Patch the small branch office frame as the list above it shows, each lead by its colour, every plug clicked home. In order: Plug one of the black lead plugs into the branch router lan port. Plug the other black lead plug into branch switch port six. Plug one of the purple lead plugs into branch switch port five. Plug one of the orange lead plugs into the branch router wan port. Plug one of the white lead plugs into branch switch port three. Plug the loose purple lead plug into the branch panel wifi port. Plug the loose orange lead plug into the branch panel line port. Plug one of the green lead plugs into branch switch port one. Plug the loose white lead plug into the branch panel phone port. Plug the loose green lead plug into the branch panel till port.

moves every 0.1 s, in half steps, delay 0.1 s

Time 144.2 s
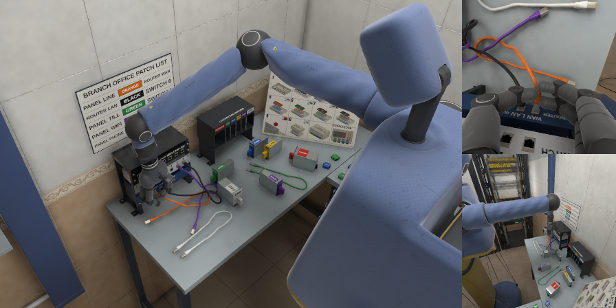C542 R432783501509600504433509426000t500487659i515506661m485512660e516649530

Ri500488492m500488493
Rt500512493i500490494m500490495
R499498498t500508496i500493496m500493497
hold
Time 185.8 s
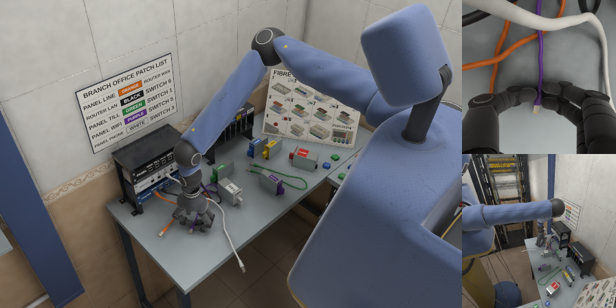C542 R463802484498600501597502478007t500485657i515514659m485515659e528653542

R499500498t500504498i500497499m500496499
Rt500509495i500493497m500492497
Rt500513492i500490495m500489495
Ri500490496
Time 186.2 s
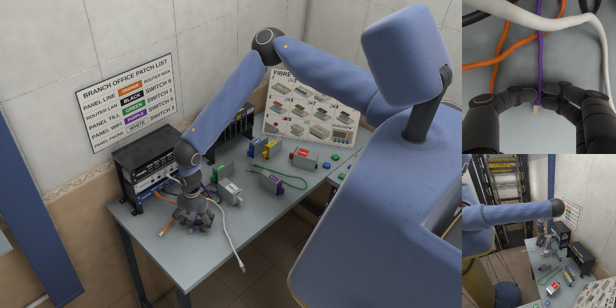C542 R462802484498600501597502478005t500486657i515513658m485513659e528653542

R501500497t500512493i500491496m500490496
hold
Rt500512493i500492496m500489496
hold
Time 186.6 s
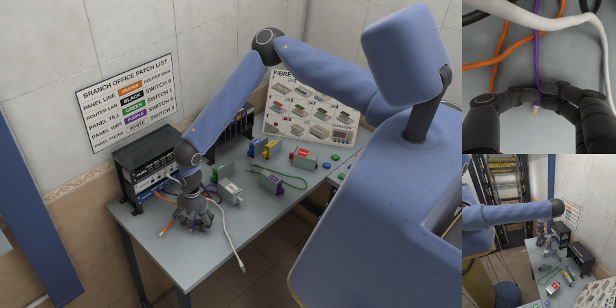C542 R462802484498600501597502478002t500487657i515510658m485513658e529653542

Rt500513493i500491496
R501502497
hold
R501500497
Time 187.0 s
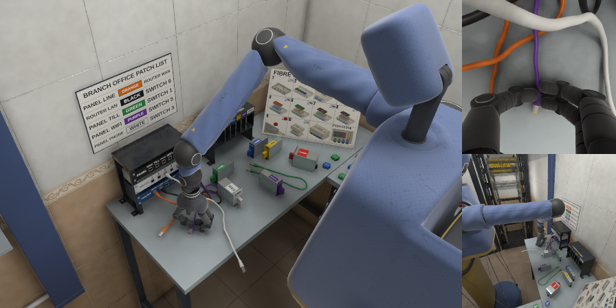C542 R463802484498600501597502478001t500488657i515510658m485513659e529653542

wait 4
R499484498
R499464498499502498500
R499438498499510498500t500513492i500491495m500487494
R501420497499520498500
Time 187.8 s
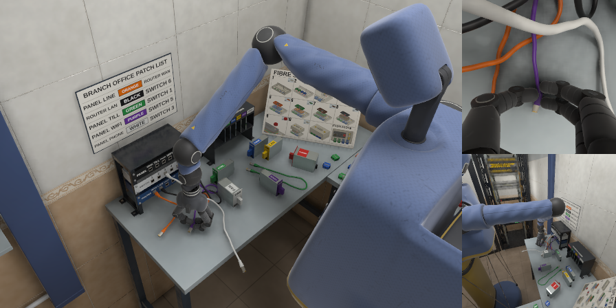C542 R462799484499600500597501477001t500488658i515510659m485513659e529651543

R502410499501534497500e519452512
R502406499501546497500e517452509
R502412499501554497500e520460511
R504420500499554498500e524468514
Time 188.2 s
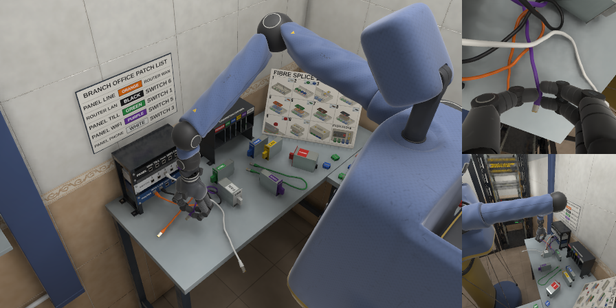C542 R463781484499600500589501455000t500488657i515510659m485513659e533641545

R503426501499554498500
R501426502501554497500
R500436504501556497500
R497442506501554497500
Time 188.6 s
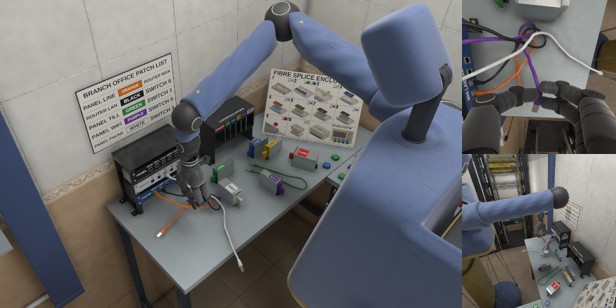C542 R464765485500600500565500424000t500488657i515509659m485513659e538634548

R493450508500554500500
R493456511502554499500e513486506
R490464515501556497500e507478500
R487470517501554497500e499464491
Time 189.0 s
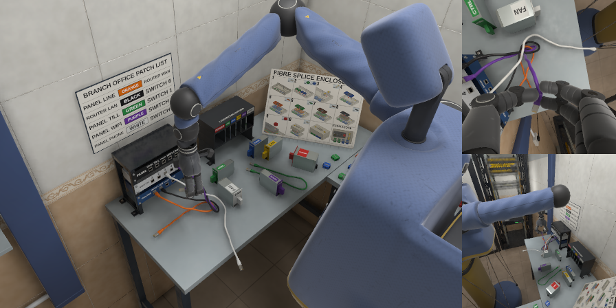C542 R463754488500600500530500405000t500488657i515509659m485513659e542631550

R484478521502554499500e501470495
R483484526502554499500e505488501
R480490534502554499500
R478494542503552498500
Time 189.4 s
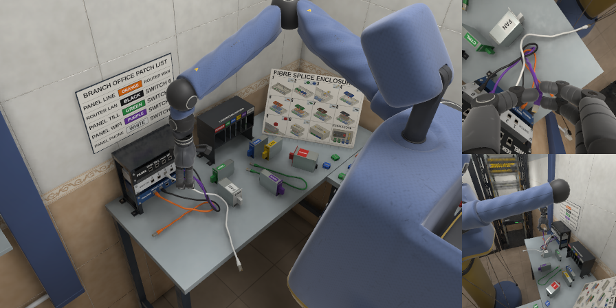C542 R460750492500600500491500400000t500488657i515509659m485513659e542625549

R478500547505548497500e490488490
R478506550507544496500e483478482
R476508551507538496500e482492485
R480512550506530494500e487512494
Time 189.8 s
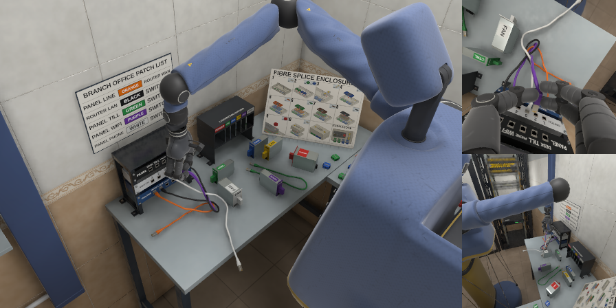C542 R455750503503600502456503410000t500488657i515509659m485513659e541623548

R484510544504522495500e484516493
R487508533504516495500
R494502517503510498500
hold
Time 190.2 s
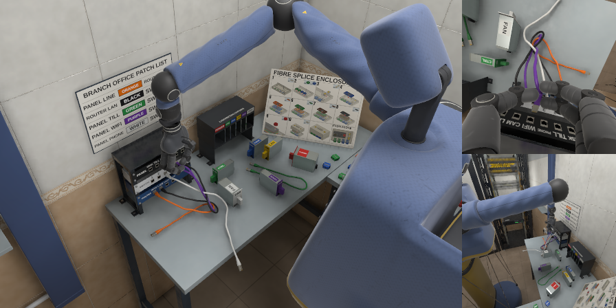C542 R452753513507600504441507420000t500488657i515509659m485513659e538625546

R501496497
hold
R501498497501498502500
R500502500503494505500
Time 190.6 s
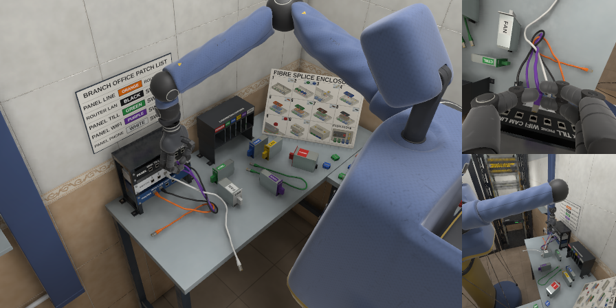C542 R451753513507600505440508421000t500488657i515509659m485513659e538625546

R499504503504490511500
R495502503503492510500
R493498504
R491496505
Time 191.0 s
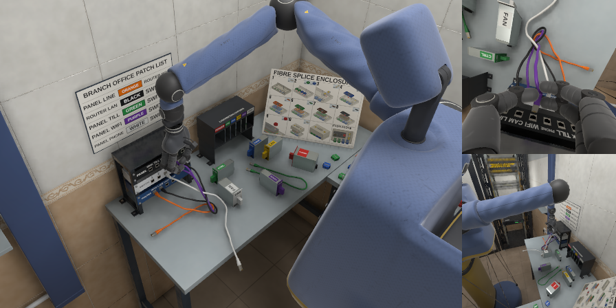C542 R451754515501600507443506418000t500488657i515509659m485513659e541625548

R491498505
R493498504
R494498501
R497496499
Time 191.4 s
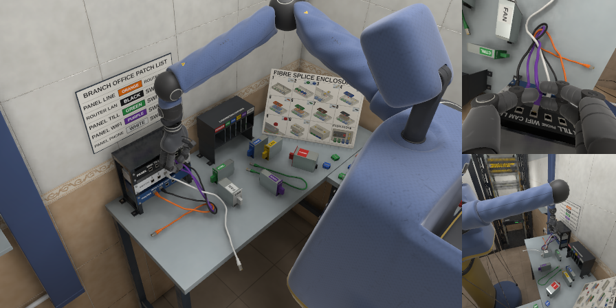C542 R449754516501600507443506418000t500488657i515509659m485513659e540626548

R497496499
hold
R497496499
R497498499
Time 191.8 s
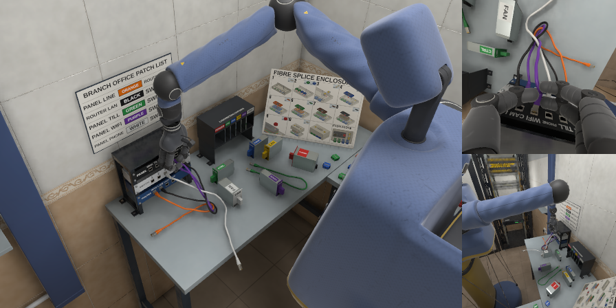C542 R449754517501600507443506418000t500488657i515509659m485513659e540626548

R497498499
R501496497
R501496497
hold
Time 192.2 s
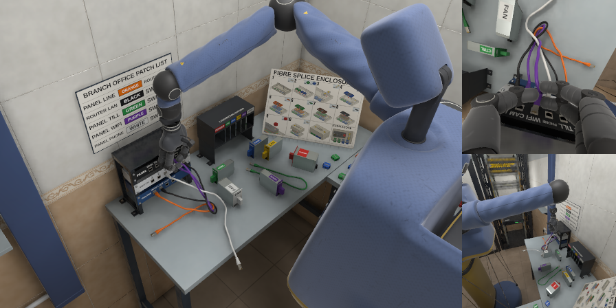C542 R448754517501600507443506418000t500488657i515509659m485513659e540626548

hold
hold
hold
hold
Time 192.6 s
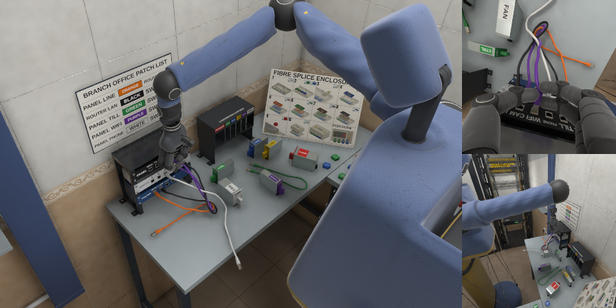C542 R448754517501600507443506418000t500488657i515509659m485513659e540626548

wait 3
R498496497
hold
R499496498498500501500
R499496498499498503500
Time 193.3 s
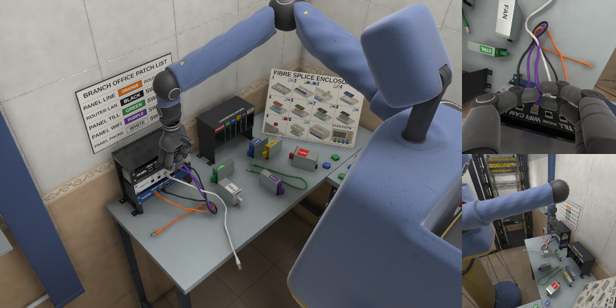C542 R448754517501600507443506418000t500488657i515509659m485513659e540626548

R498498501501496502500
R498498501503496501500
R498498501503496501500
hold
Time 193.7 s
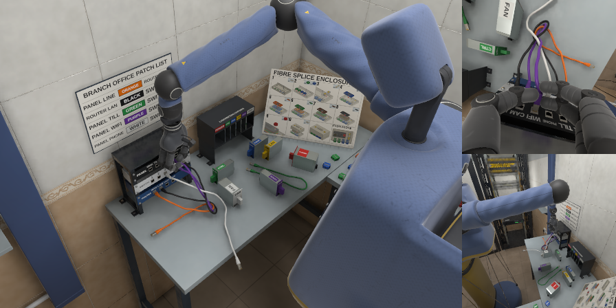C542 R448754517499600508445506417000t500488657i515509659m485513659e541626548

R497498502
hold
hold
R497498499499500503500
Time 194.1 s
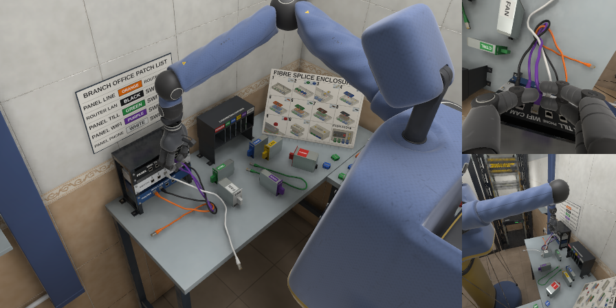C542 R448754517499600508446506416000t500488657i515509659m485513659e541625548

R499498498
R502498499499500503500
R501498497502500503500
hold
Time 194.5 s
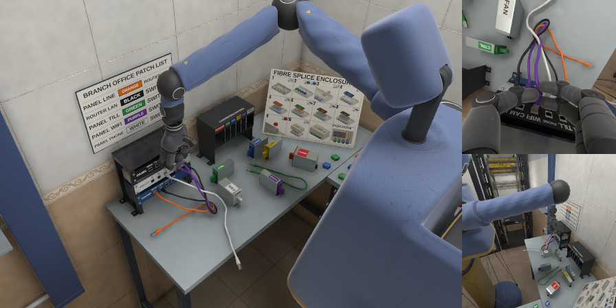C542 R448754517497600507446505416000t500488657i515509659m485513659e542626549

R499496498501500502500
R499496498503500501500
R497498499
R497500499503498501500
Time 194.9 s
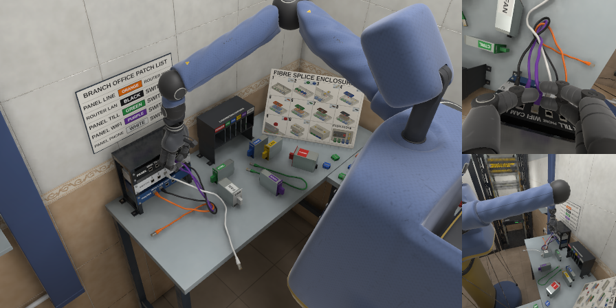C542 R448754517496599509446505416000t500488657i515509659m485513660e543626550

R500500500503498501500
R500498500503498501500
R498498501503498501500
hold
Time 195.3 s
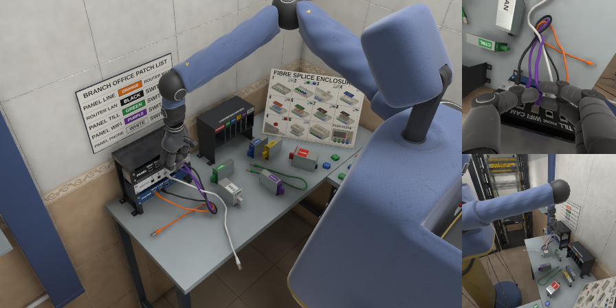C542 R448754518495599510447506415000t500488657i515509659m485513660e543625549

R497498499
hold
hold
hold
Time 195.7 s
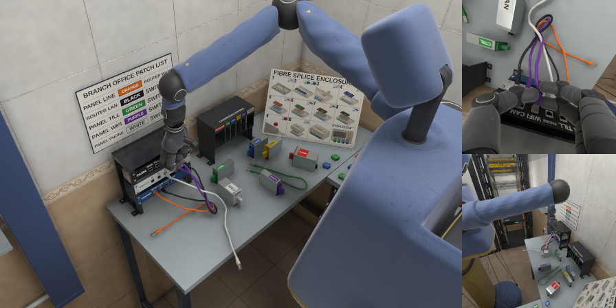C542 R448754518495599511447507415000t500488657i515509659m485513660e542625549

hold
R497498502501502502500
R495498503
R493498504
R491498505500502500500
R491498508501502502500
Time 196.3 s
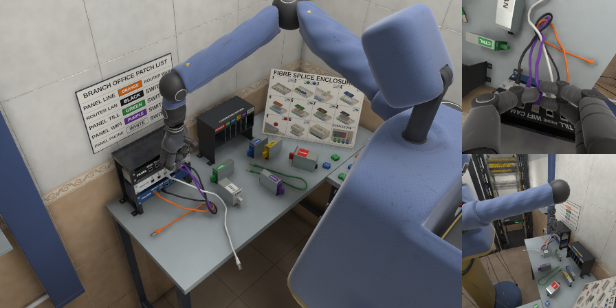C542 R448754518494599511447506416000t500488657i515509659m485513660e542626549

R491498508
R489498509
R488498511
R486498512
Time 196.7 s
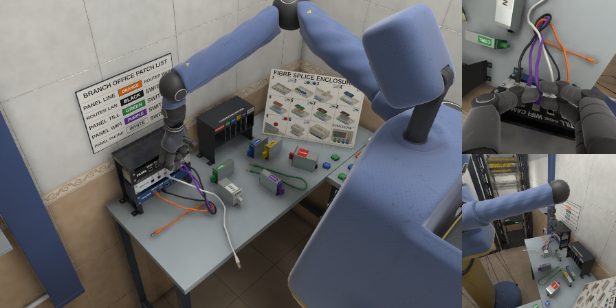C542 R447754519493599512446506416000t500489657i515509659m485513660e542626550

R485498513
R483498514
R481498515
R481498515
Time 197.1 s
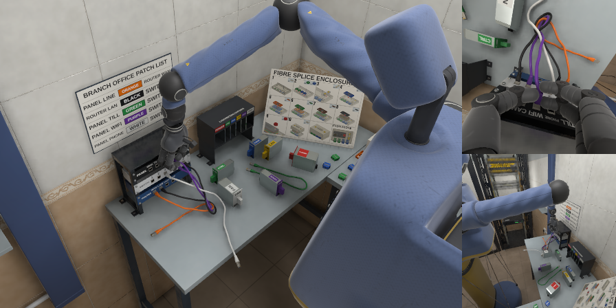C542 R446754520493599512446506416000t500489657i515509659m485513660e542626549

R482496517
R480496518
hold
R497500499500500500500
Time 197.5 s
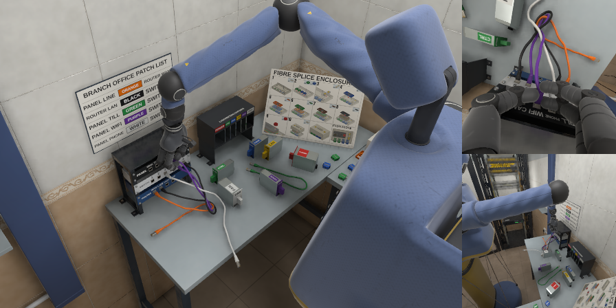C542 R446754520493599512446506416001t500489657i515510659m485514660e542627549

R499498498
hold
hold
R497496502499502498500
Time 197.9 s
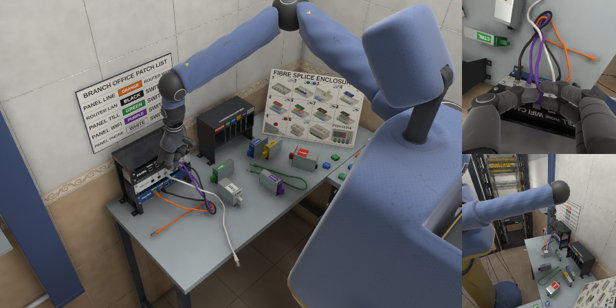C542 R446755520492599512447506416001t500489657i515510659m485514660e542627550

R497496502
Ri500490495
Rt500510494i500493496m500489495
R498496501t500501498i500501499m500496498
R500496500t500492502i500508501m500504500
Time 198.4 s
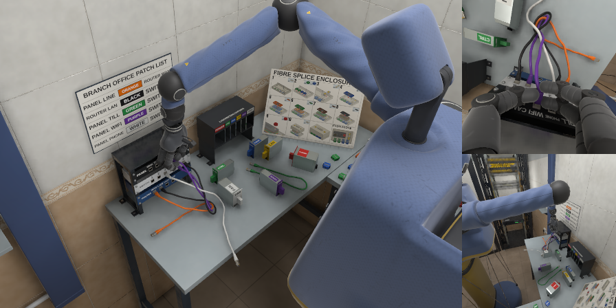C542 R446754520493599512446506416001t500489657i515510659m485514660e542627550

Rt500490502i500509501m500505500
Rt500491502i500508501m500505500
R502498496t500496500i500505501
Ri500501500m500501500
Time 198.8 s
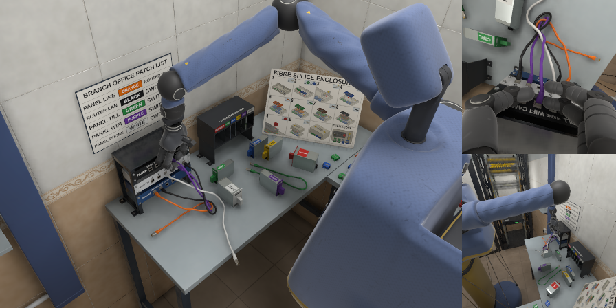C542 R446754521493599512446506416017t500480659i515519660m485519660e543626550

hold
Rt500501500
Ri500499500
hold
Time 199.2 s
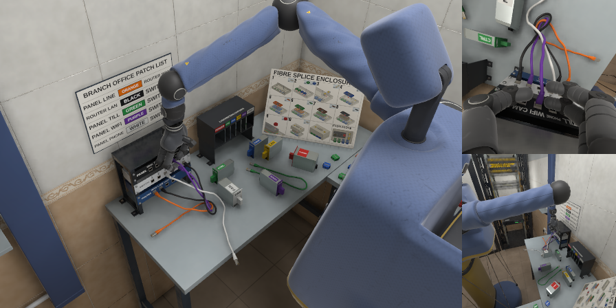C542 R446754520493599512446506416019t500479658i515520660m485520660e543626550

hold
R505474488494498497500
R508450477489492493500
R508434454485478490500
R506438430485464490500e486464480
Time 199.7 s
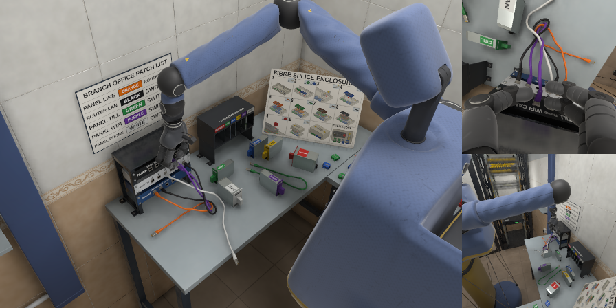C542 R447750518495600508448504415018t500479659i515520660m485520660e544624550

R502462411491450492500
R496490405495442496500
R487520408498438497500
R478542418499438498500
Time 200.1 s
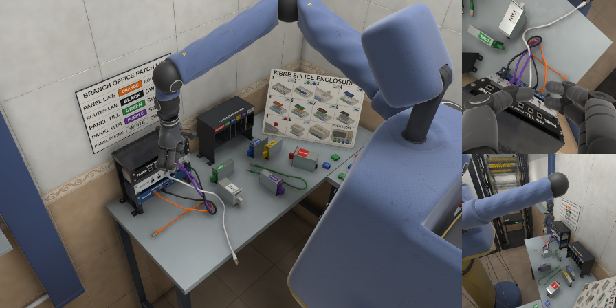C542 R448742502500600500479500402018t500479659i515520660m485520660e540618545

R468564428500436500500e438526457
R462578439499438503500e437534455
R457590444499440503500e432546449
R456602451498440501500e430558446
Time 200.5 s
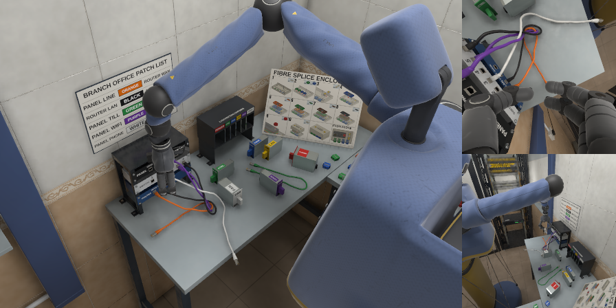C542 R442755487501600500524500403018t500479659i515520660m485520660e526622535

R464606461501448502500
R472602472501458502500
R486592483499470503500
R493578492499480503500
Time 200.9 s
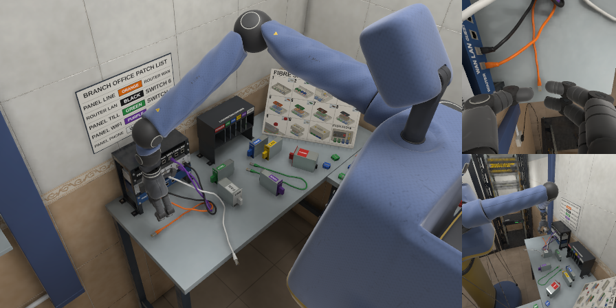C542 R434777479502600500559499419018t500479659i515520660m485520660e513634525

R501560497501488502500
R501544497501492502500e492528493
R502524496
R501506497501498502500
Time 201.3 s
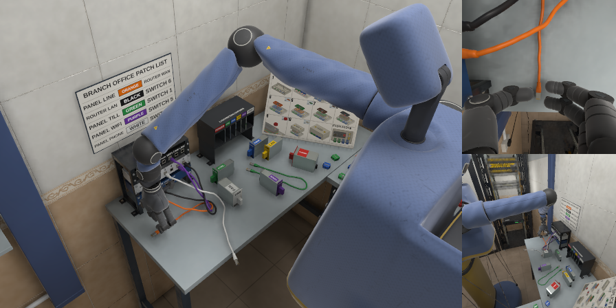C542 R433791478501600500568499427018t500479659i515520660m485520660e510643522

hold
hold
R501510497t500502500i500497500m500497500
R501522497t500502499i500498499m500498499
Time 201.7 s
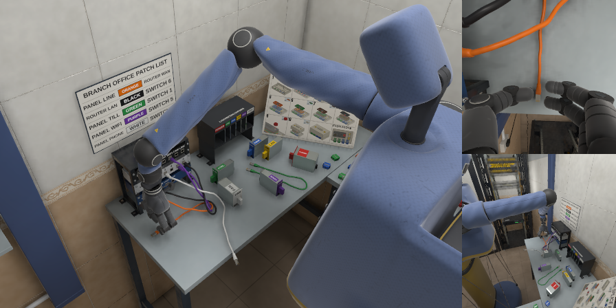C542 R433792478500600500569500427018t500479659i515520660m485520660e510643522

R501528497t500502500i500498500m500498500
R499528498501500502500t500502499i500498499m500498499
R501526497t500499500i500500501m500500501
R502520496t500501499i500498499m500498499
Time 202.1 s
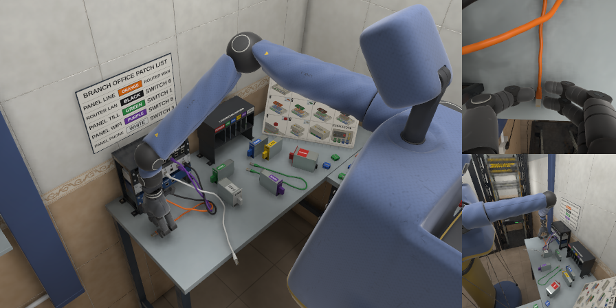C542 R433797478500600500569500427013t500482658i515517660m485517660e509647522

R501510497t500500501i500500501m500500501
R501506497
hold
hold
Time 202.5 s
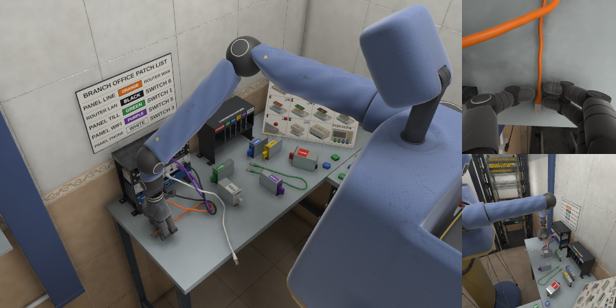C542 R433801478500600500569500427013t500482658i515517660m485517660e509650522

hold
Rt500501499i500498499m500498499
R499500498t500503498i500497498m500497498
Rt500501499i500499499m500499499
R501502497t500502499i500498499m500498499
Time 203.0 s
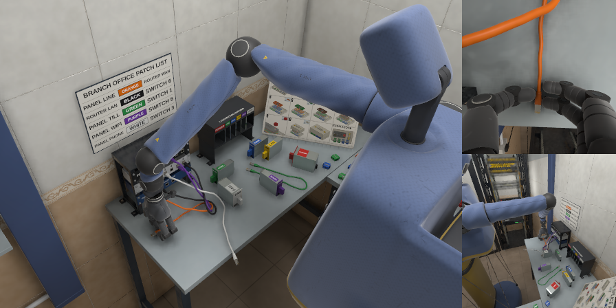C542 R433801478500600500569500427010t500483657i515515659m485515659e509650522

Rt500503499i500498499m500498499
Rt500502499
Rm500498500
Rt500500501i500500501m500499501
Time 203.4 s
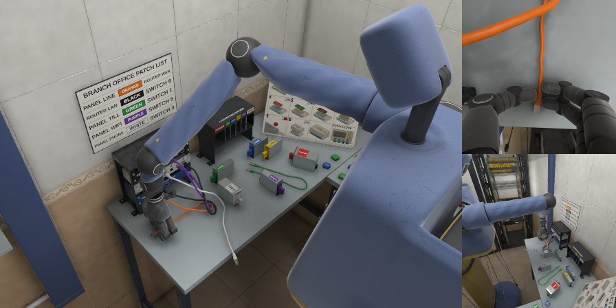C542 R433802478500600500569500427007t500485657i515513658m485515659e509651521

Rt500499501
Rt500501500i500499500m500498500
Rt500505498i500497499m500496498
Rt500508496i500494497m500493497
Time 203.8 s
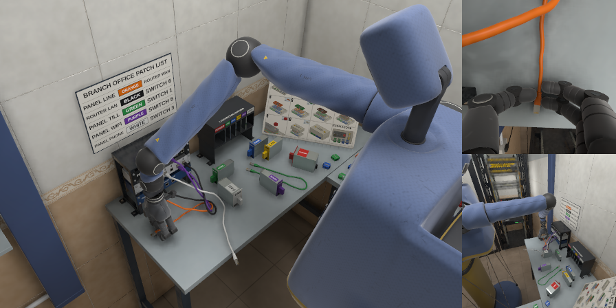C542 R433801478500600500569500427006t500485657i515513659m485514659e509651522

Rt500508496i500494497m500493497
R501500497t500506497i500495498m500494498
Rt500504498i500497499
Rt500505498i500496499
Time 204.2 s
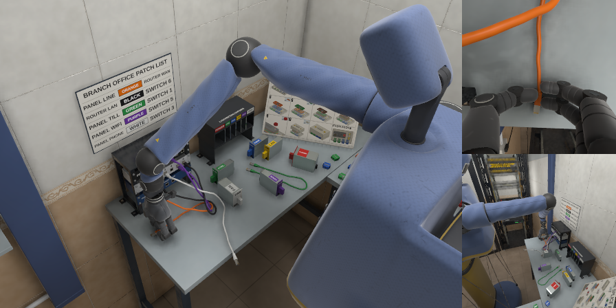C542 R433802478500600500569500427003t500487657i515511658m485513659e509651522

Rt500507497i500495498m500493498
R499502498t500508496i500494497m500492497
Rt500510495i500492497m500490496
R501500497t500511494i500491496m500489495
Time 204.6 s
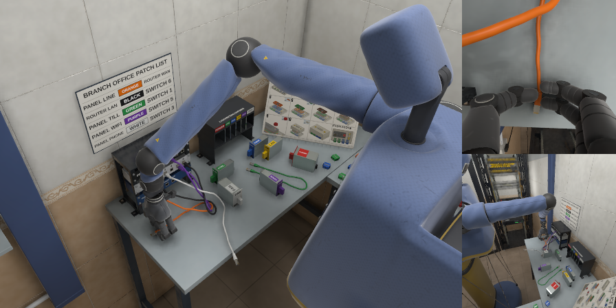C542 R433802478500600500569500427002t500487657i515510659m485513659e509651522

Rt500512493i500490495m500488495
Rt500513493
Rm500487495
Rm500487494
